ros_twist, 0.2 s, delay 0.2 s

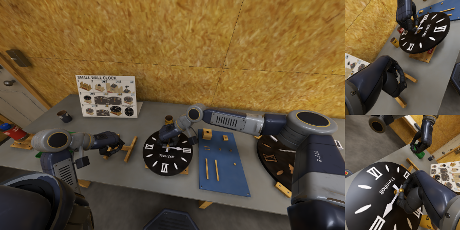R 406 80 126, 0 2 -100, -21 98 2, 2, tips 19 34 106, 18 58 108, 7 45 69, -10 42 62, -22 41 55. L 331 303 144, 0 0 -100, -82 57 0, 0, tips 17 -40 106, 19 -51 108, 7 -44 68, -10 -41 60, -22 -40 55. Base. Camera 115 13 634, 70 10 -70, 15 -99 0

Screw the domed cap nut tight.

right_twist: {linear: {x: 0.000, y: 0.000, z: 0.000}, angular: {x: 0.00, y: 0.00, z: 0.00}}
right_gripper: {position: 0.007}
right_thumb: {thumb_x: -0.030, thumb_y: 0.000, thumb_z: -0.002}
right_index: {index_x: 0.030, index_y: -0.007, index_z: -0.003}
right_middle: {middle_x: 0.000, middle_y: 0.000, middle_z: 0.000}
right_ring: {ring_x: 0.000, ring_y: 0.000, ring_z: 0.000}
right_little: {little_x: 0.000, little_y: 0.000, little_z: 0.000}
left_twist: {linear: {x: 0.000, y: 0.000, z: 0.000}, angular: {x: 0.00, y: 0.00, z: 0.00}}
left_gripper: {position: 0.001}
left_thumb: {thumb_x: 0.000, thumb_y: 0.000, thumb_z: 0.000}
left_index: {index_x: 0.000, index_y: 0.000, index_z: 0.000}
left_middle: {middle_x: 0.000, middle_y: 0.000, middle_z: 0.000}
left_ring: {ring_x: 0.000, ring_y: 0.000, ring_z: 0.000}
left_little: {little_x: 0.000, little_y: 0.000, little_z: 0.000}
cmd_vel: {linear: {x: 0.000, y: 0.000}, angular: {z: 0.00}}
